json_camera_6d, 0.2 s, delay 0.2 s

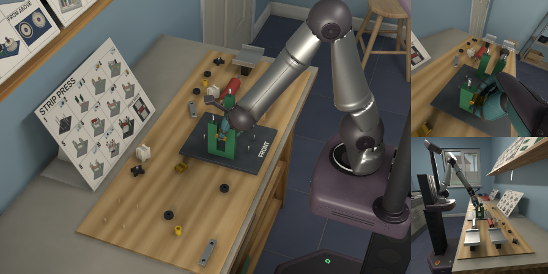R 51 -12 1721, -37 60 71, 33 -63 70, 23, tips 15 29 124, 21 67 126, 5 66 125, -13 61 121, -28 63 110. Base. Camera 1237, 0 -75 -66
{"arm": {"position": [0.051, -0.012, 1.721], "rotation": [-0.869, -0.493, -0.031, 0.333, -0.631, 0.701], "gripper": 0.023, "thumb": [0.015, 0.029, 0.124], "index": [0.021, 0.067, 0.126], "middle": [0.005, 0.066, 0.125], "ring": [-0.013, 0.061, 0.121], "little": [-0.028, 0.063, 0.110]}, "base": [0.000, 0.000, 0.000]}

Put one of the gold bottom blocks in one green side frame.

{"arm": {"position": [0.054, -0.005, 1.725], "rotation": [-0.828, -0.552, -0.097, 0.337, -0.629, 0.700], "gripper": 0.007, "thumb": [0.015, 0.039, 0.121], "index": [0.021, 0.060, 0.123], "middle": [0.004, 0.062, 0.124], "ring": [-0.012, 0.059, 0.121], "little": [-0.028, 0.063, 0.110]}, "base": [0.000, 0.000, 0.000]}
